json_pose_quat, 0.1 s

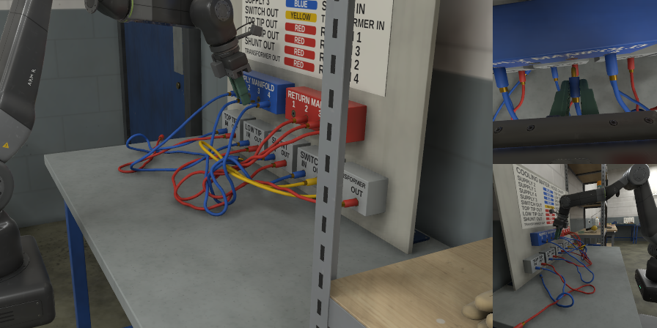R 684 97 212, 36 -1 -93, -4 -100 0, 13. Base. Camera 60 -1128 498, 44 84 -31, 89 -46 1
{"arm": {"position": [0.684, 0.097, 0.212], "rotation": [0.002, 0.983, -0.018, 0.182], "gripper": 0.013}, "base": [0.000, 0.000, 0.000]}

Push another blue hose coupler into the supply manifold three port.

{"arm": {"position": [0.691, 0.096, 0.212], "rotation": [0.002, 0.984, -0.020, 0.178], "gripper": 0.000}}
